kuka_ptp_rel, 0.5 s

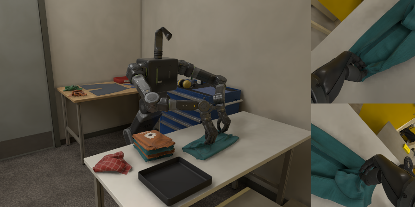R joints 64 12 -69 65 47 -77 42, 562 -41 862, -31 -4 -95, 94 11 -31, 0, tips 16 44 122, 22 58 125, 4 55 124, -13 53 122, -28 55 109. L joints 63 47 -84 100 51 -70 63, 457 208 834, -30 -2 -95, -95 -7 30, 0, tips 17 -42 123, 21 -57 125, 4 -55 125, -13 -51 122, -27 -53 110. Torso joints 343. Base. Camera 1399 -1066 1482, -77 57 -29, 60 80 2

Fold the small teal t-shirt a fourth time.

R: PTP_REL {A1 -0.48, A2 -4.00, A3 0.08, A4 -10.17, A5 0.72, A6 4.21, A7 -5.11}
R: GRIP(0.1)
L: PTP_REL {A1 -0.37, A2 -1.09, A3 0.10, A4 -2.73, A5 1.62, A6 0.31, A7 -1.30}
